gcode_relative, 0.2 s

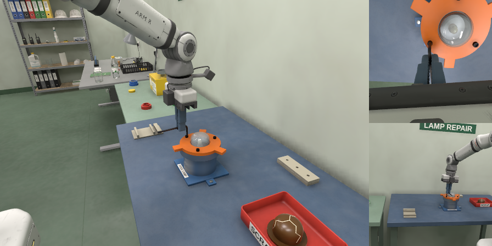R 576 238 138, -1 5 -100, 8 -100 -5, 4. Camera 385 -311 419, 31 85 -42, 93 -36 -4

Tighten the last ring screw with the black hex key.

G91 G1 X-0.7 Y-0.5 Z-2.0 A0.0 B0.0 C0.0 S0.2
